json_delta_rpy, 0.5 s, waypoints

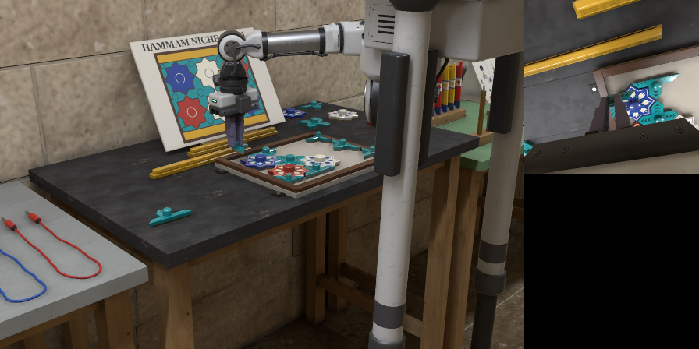R 713 -12 72, 0 0 -100, 0 -100 0, 11. Base. Camera -408 869 504, 71 -61 -34, -66 -75 -2

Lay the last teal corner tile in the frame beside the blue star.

{"arm": {"position": {"x": 0.0, "y": -0.4, "z": -8.4}, "rotation": {"roll": 0.3, "pitch": -0.1, "yaw": 0.0}, "grip": 0.09}, "base": {"forward": -0.6, "left": -0.2, "turn_left": 0.0}}
